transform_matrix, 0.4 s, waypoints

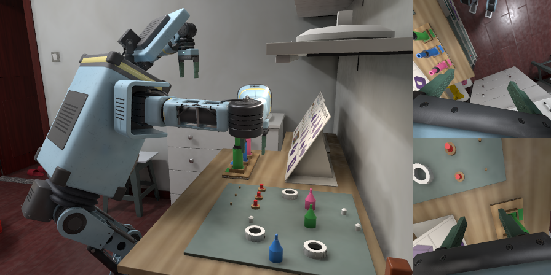R 449 -352 131, 1 0 -100, -57 82 0, 66. L 484 120 403, 0 0 -100, 0 100 0, 110. Base. Camera -384 -1179 476, 58 78 -24, 80 -60 -3
right matrix: -0.823 -0.568 0.006 0.449 -0.568 0.823 0.002 -0.352 -0.006 -0.002 -1.000 0.131; gripper: 0.066
left matrix: -1.000 -0.002 0.000 0.484 -0.002 1.000 -0.001 0.120 0.000 -0.001 -1.000 0.403; gripper: 0.110
base: 0.000 0.000 0.000

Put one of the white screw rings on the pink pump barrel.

right matrix: -0.980 -0.200 0.003 0.438 -0.200 0.980 0.002 -0.509 -0.004 0.001 -1.000 0.096
